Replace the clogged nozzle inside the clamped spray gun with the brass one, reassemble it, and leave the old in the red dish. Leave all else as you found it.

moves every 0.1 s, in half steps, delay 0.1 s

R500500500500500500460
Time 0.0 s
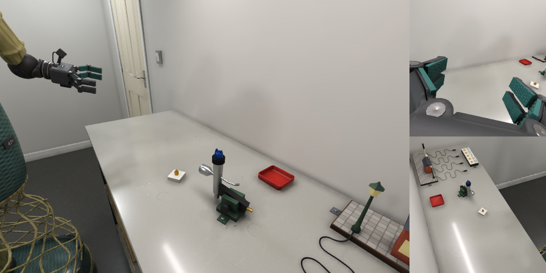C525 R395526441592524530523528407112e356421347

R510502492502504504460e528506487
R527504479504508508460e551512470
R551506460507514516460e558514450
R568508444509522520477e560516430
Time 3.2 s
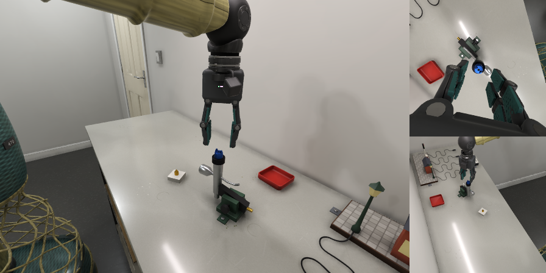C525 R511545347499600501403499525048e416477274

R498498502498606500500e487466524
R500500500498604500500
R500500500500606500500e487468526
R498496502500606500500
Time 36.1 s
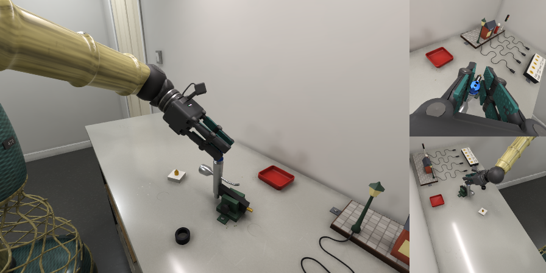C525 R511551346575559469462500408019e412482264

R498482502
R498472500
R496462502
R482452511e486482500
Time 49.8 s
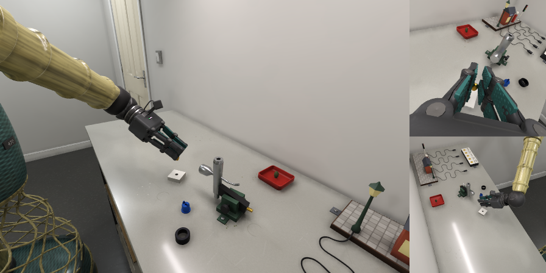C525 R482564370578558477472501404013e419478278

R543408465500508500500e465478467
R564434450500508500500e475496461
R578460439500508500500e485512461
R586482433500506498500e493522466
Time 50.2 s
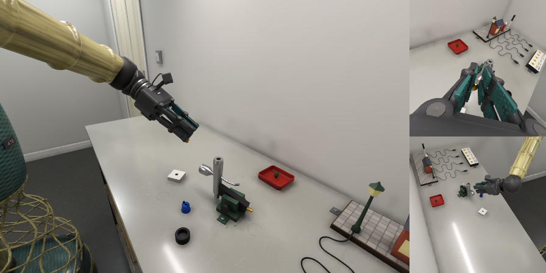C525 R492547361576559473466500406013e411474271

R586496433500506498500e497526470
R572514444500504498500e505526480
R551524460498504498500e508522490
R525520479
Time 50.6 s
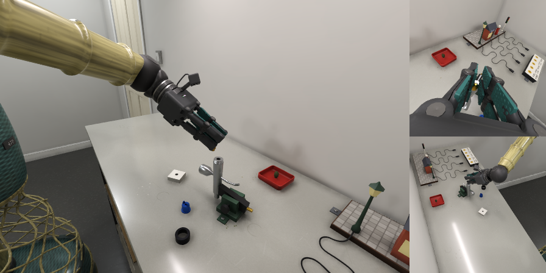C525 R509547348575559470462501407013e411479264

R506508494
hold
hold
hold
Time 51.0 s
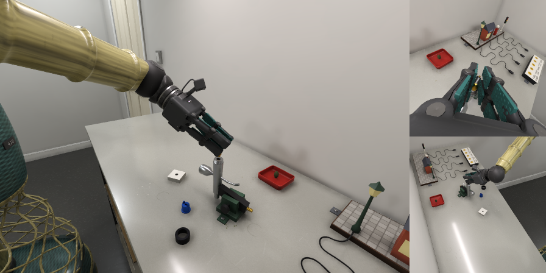C525 R511549346575558469462500408013e411480264

hold
R498504502
R498508502
R500510502
R500510500
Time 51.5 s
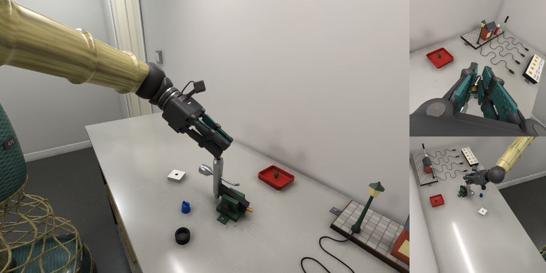C525 R511550346575558469462500408013e412480264

R500510500
R500510502
R500506502
hold
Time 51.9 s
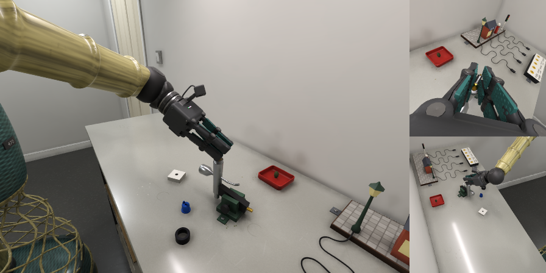C525 R511553346575558469462500408013e412481265

hold
R498502500502500500517
hold
hold
R500500500
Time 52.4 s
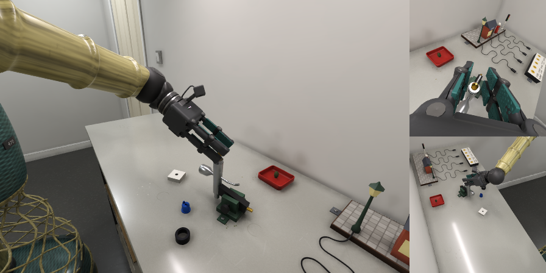C525 R511553346575558469462501408030e412481264

hold
hold
hold
R496482504
R488468504498500500506e490488496
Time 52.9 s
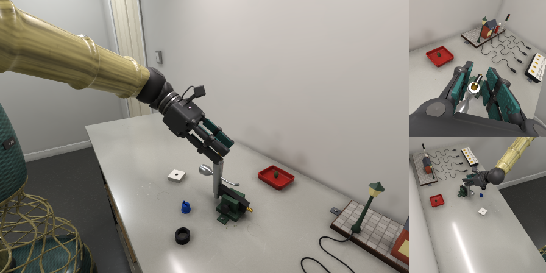C525 R511553346575558469462501408030e412481264

R466460497e481488483
R446468488500502500500e473492469
R427484482e467498461
R415504479500502500500e469504459
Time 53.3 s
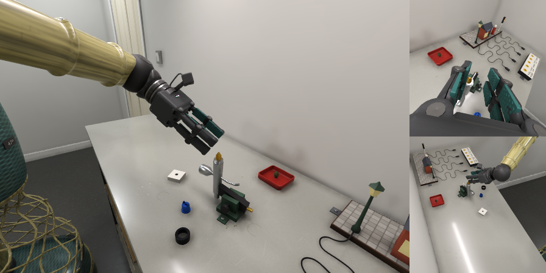C525 R502545345575558469461501408036e408479261

R419530481e479512465
R431554484500504502500e493518476
R452578488e510524492
R472590495e524526505
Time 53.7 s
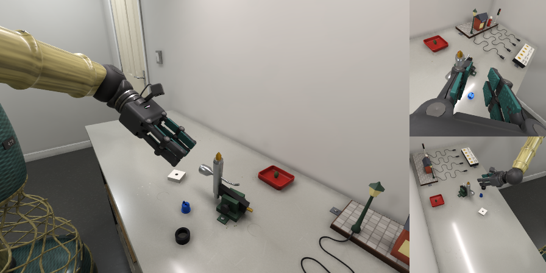C525 R486553341575558468460501408036e404481253

R488596498e532528515
R496594498500502500500e533528519
R498578500500502500500e531526519
R498558502e526522515
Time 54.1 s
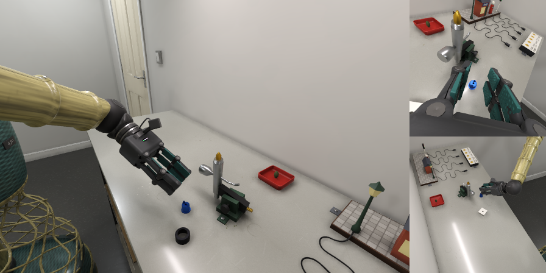C525 R484573340574558467459501409036e409487255

R498530502e514514510
Re502504502
hold
hold
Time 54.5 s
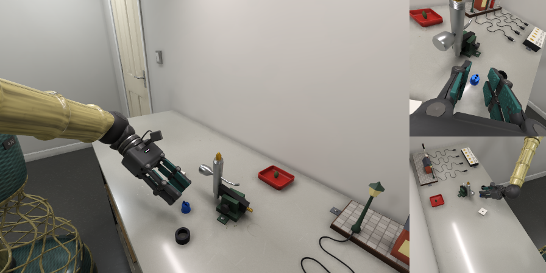C525 R484579340574558467459501409036e413490257

R510510496
R522520491
R526526489
R524522489e508516498
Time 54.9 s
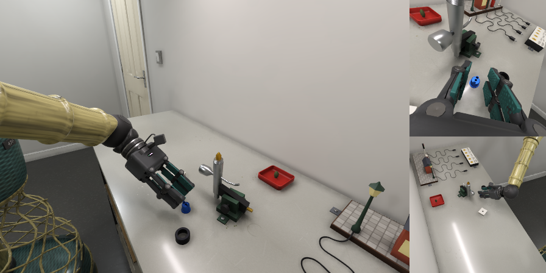C525 R487582339574558467459501409036e413491257

R516516493e506514498
R508512496500500500500e504508500
Re502504502
R502500500
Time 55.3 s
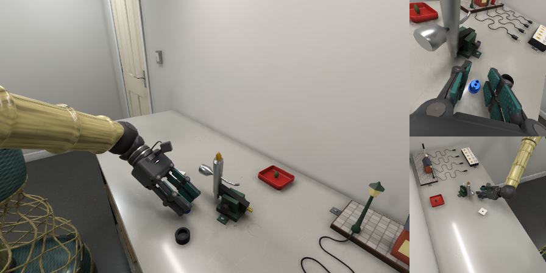C525 R490585338574558467458500409036e415493257

R500498500500500500464
hold
hold
hold
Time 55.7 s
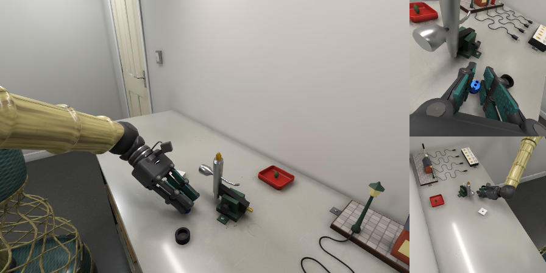C525 R491585337574558467458500409019e415493257

hold
hold
R502462502
R504424504e474472487
R506400506e469468483
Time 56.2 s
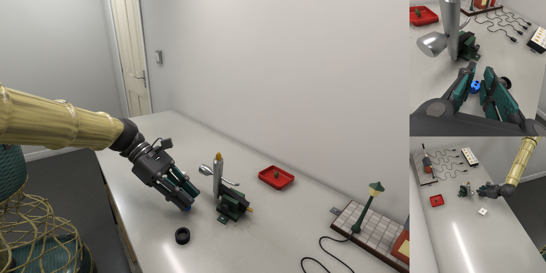C525 R491580338574558467459501409019e414492257

R510394504500498500500e466466485
R512394506e468464489
R512394506e470464493
R514394506e474466497
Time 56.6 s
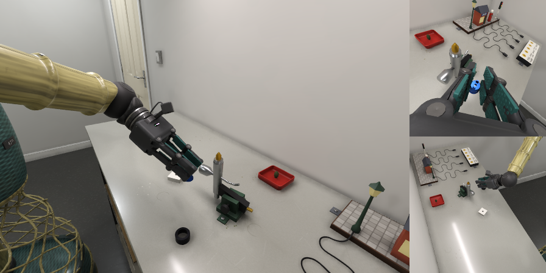C525 R493558339574559468460501409019e406485253

R518394509498498498500e476466501
R528400513e484466511
R539416519500498500500e495470524
R557470526500498500500e519484537
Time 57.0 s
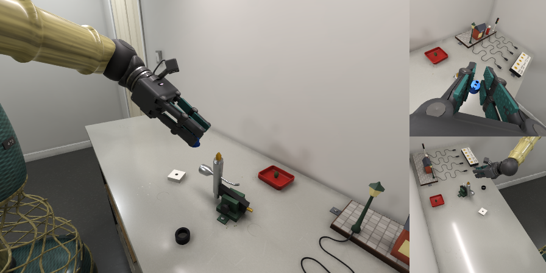C525 R498536340575558468460500408019e402478254

R567528530e540502545
R555564524e543516539
R535566517500498498500e533520525
R512542506
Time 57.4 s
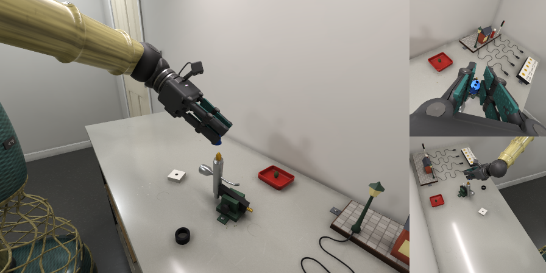C525 R510542346574559468461500408019e408477263

R502516502
hold
hold
R498506502
R498512502
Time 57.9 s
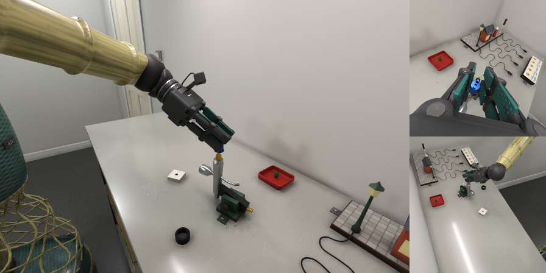C525 R511546346575558469462501408019e410479264

R498514500
R500512500
R500508500
R500504502
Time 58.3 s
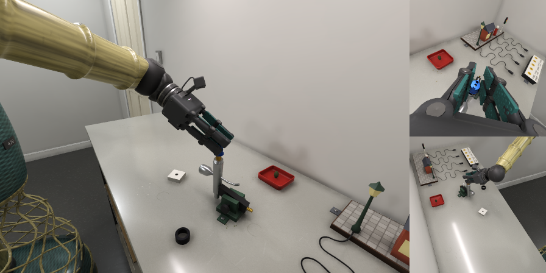C525 R511548346575558469462501408019e411479264

R498504502
R498504502
R500506500
R500508500
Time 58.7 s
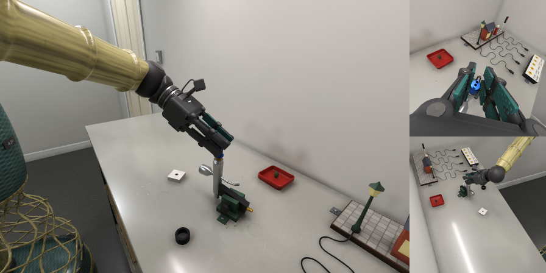C525 R511549346575558469462501408019e411479265

R498510502
R498512502
hold
hold
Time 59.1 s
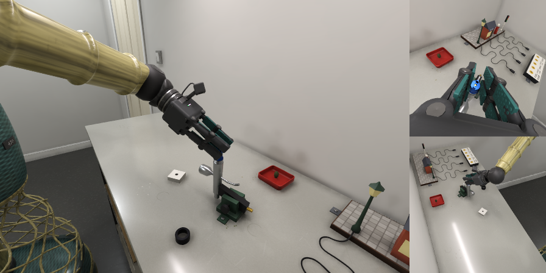C525 R511552346575558469462500408019e412480265

R500502500500500502517
hold
hold
hold
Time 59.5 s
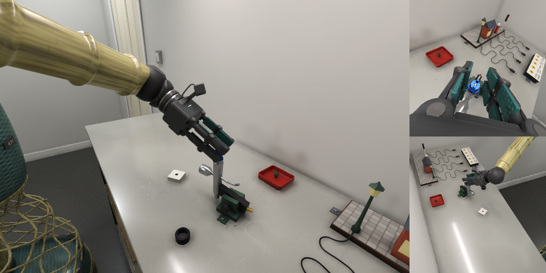C525 R511552346575559469462500408036e412480265

hold
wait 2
R494480502e496500494
R490460502502500502512e488494490
R484446491506500512500e477490477
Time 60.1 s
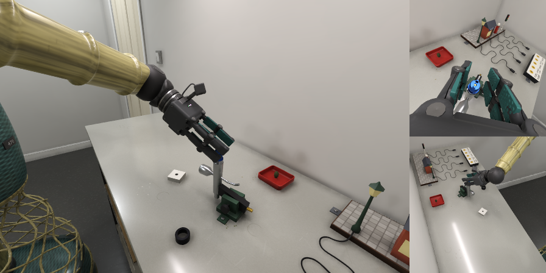C525 R511551346575559469462500408036e412480265

R479444475509500522500e467494461
R470456453513500530500e460506443
R462474439515500535500e458520433
R460504439515500537500e468534437
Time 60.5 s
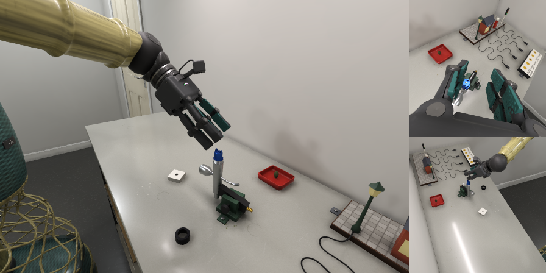C525 R506540341565571473462501408048e405479256

R464532447513500536500e480542447
R470558453513500538500
R473572459515500539500
R473584463515500537500
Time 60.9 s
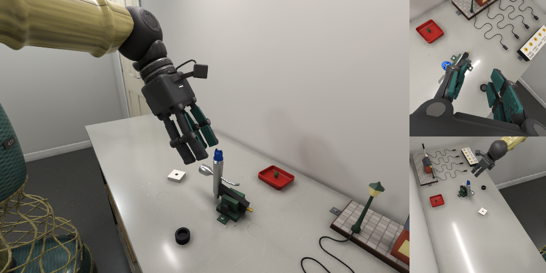C525 R498545329544588482462500408048e400487245

R473590465515500537500e503554472
R475590467513500536500e507554476
R477588469513500534500e509550482
R483580477513502530500
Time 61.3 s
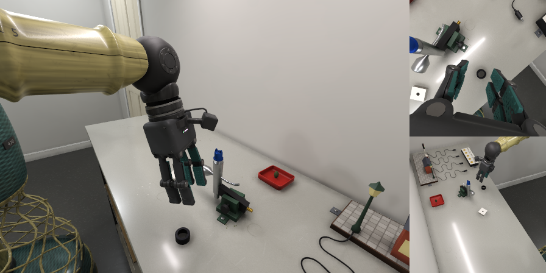C525 R493564321519598493462500407048e400498238

R486568486511500526500
R494538494505500516500
R498512500
hold
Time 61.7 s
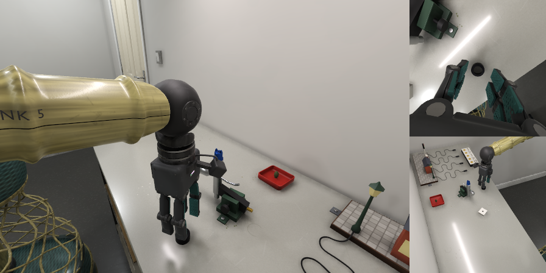C525 R490579318500600500462500408048e402504237

R498498502500500500500
hold
R500502500
R498516500
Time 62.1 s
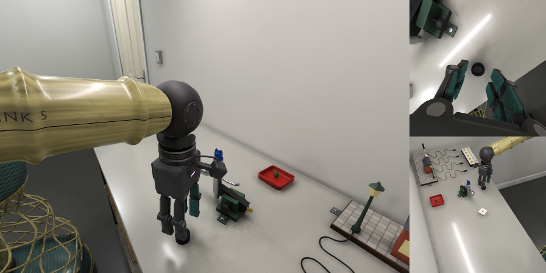C525 R490579318500600500462500408048e402504237

R498530500
R498540500
R500538500
R498526500
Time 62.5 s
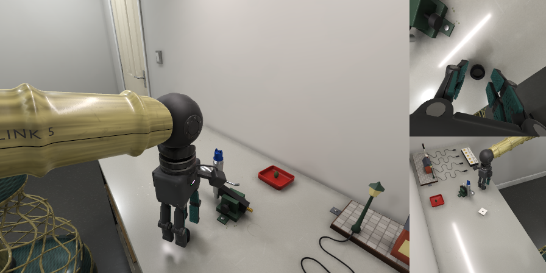C525 R490584318500600500462500408048e403506238

R498514502e504512498
hold
R500502502
hold
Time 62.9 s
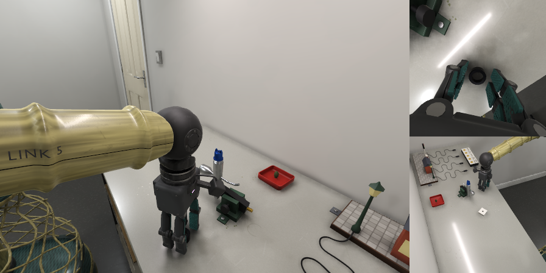C525 R490589318500600500462500408048e404508237

R500498500500500500460
R500498500500500500460
R500498500500500500460
R498500502500500500490
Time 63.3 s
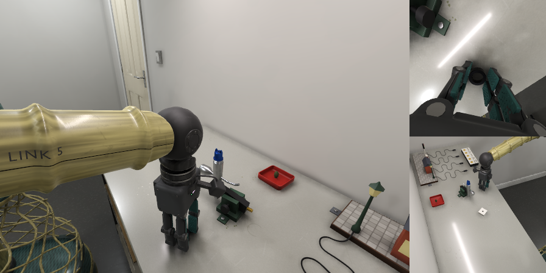C525 R490589318500600500462500408030e404508237

R498500502500500500490
R500498502500500500490
hold
hold
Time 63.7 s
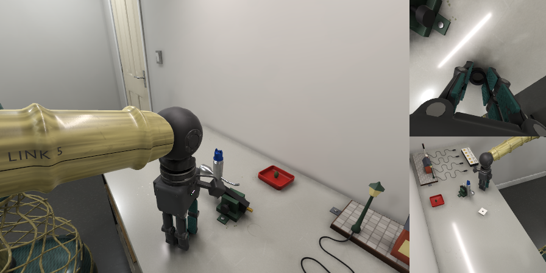C525 R490589318500600500462500408029e404508237

R498500500
hold
hold
hold
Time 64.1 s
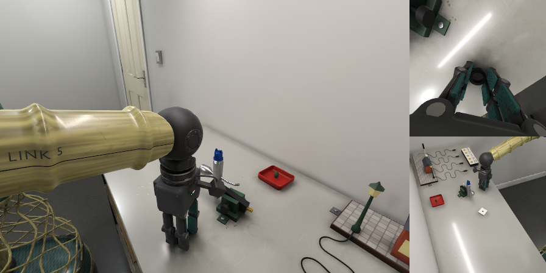C525 R490589318500600501462500408029e404508237

R502466504500488500500
R502430506500476500500
R502402508500470500500
R504392508498466500500e492472506
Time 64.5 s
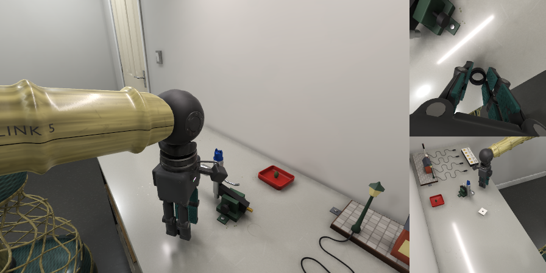C525 R490579318500600501472501404029e403505237

R506390510498464500500e498472512
R508396512500464500500
R515404523500462500500
R523418535500462500500
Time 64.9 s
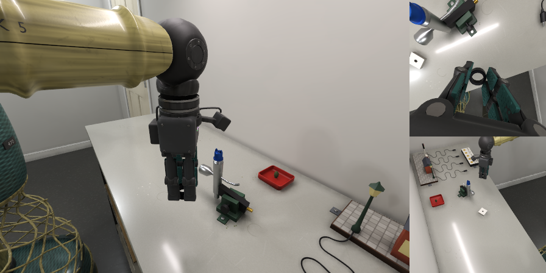C525 R492556320500600501499501400029e402499240

R534440553498462500500
R544462566498462500500e544472566
R551480578500462500500
R557494584502464498500
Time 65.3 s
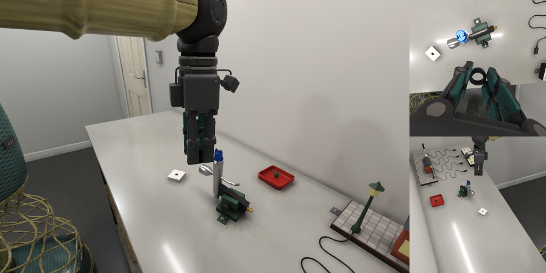C525 R500545332499600500527500404029e408491251

R551508576500468498500
R538516559500474498500
R521514533500486498500
R506506508502496498500
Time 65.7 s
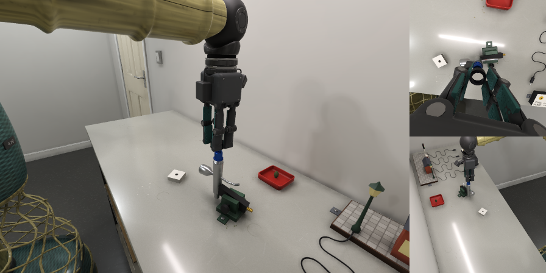C525 R510546346499600500547500412029e419489267

hold
hold
R500510502500494500500
R502522502498488500500
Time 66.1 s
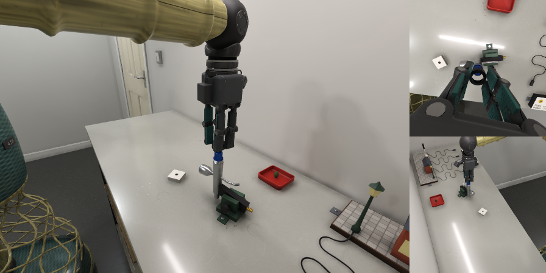C525 R510547346500600501549501413029e419489267

R500528502500486500500e508518496
R500526502500488500500e506518494
R500522500500492500500
R498518502
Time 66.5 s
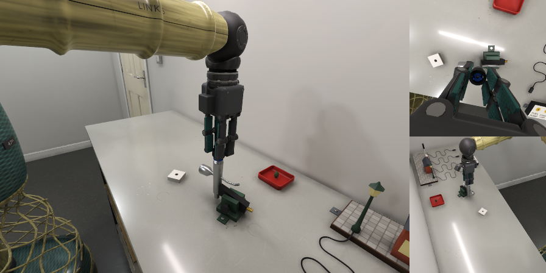C525 R510553346500600500557500418029e420492267

R498518502
R500524502
R502518500
hold
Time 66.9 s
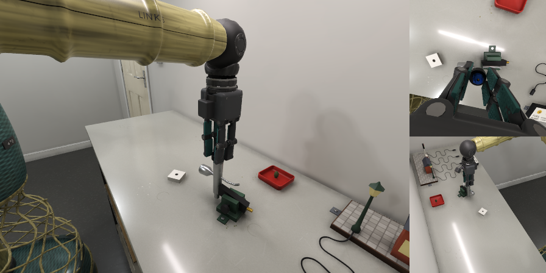C525 R510555346500600500557500418029e421493267

hold
R502504500
R502498500
R502496500
hold
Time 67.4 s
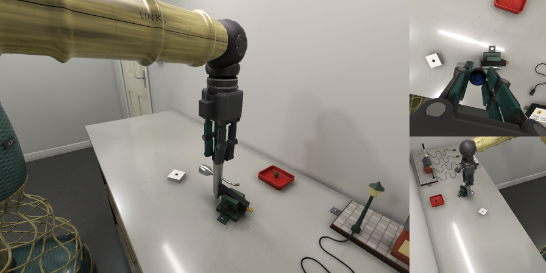C525 R511555346500600500557500418029e421493267

hold
R498498502
hold
R498498500
R498498500
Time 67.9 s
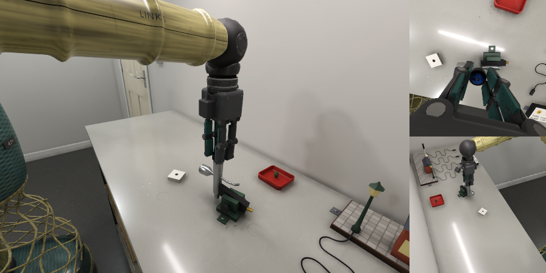C525 R510555346500600500557500418029e421492267

R498500500
R498502502
R498504502
R498504502
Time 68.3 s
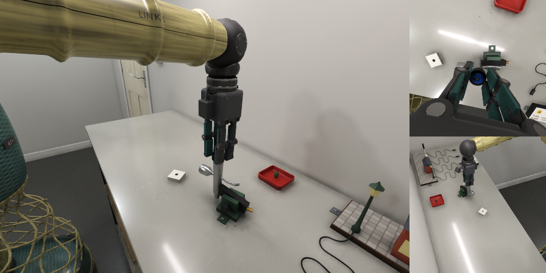C525 R510555346500600500557500418029e421493266

R500506500
R500508500
R498506502
hold
